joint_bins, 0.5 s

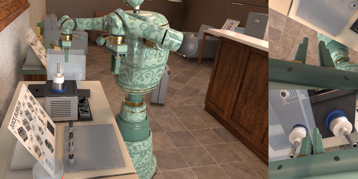R joints 86 34 -77 110 -138 124 47, 429 -124 335, 0 0 -100, 25 97 0, 3. L joints 127 79 -104 120 149 -127 87, 361 377 432, 0 0 -100, 0 -100 0, 24. Torso joints 376. Base. Camera 815 1262 762, -50 -78 -38, -86 50 10

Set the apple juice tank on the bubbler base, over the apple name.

123 129 126 128 125 123 130 0 128 128 128 128 128 128 128 54 128 128 128 128
